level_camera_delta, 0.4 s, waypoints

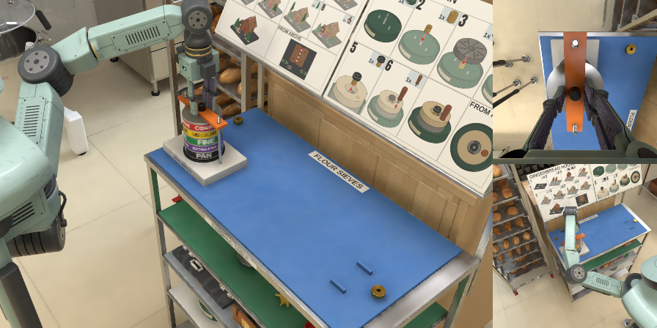R -112 783 1209, 0 100 0, 79 0 61, 31. Camera 962, 0 63 78, 100 0 0

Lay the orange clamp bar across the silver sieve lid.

R500500500500500500514
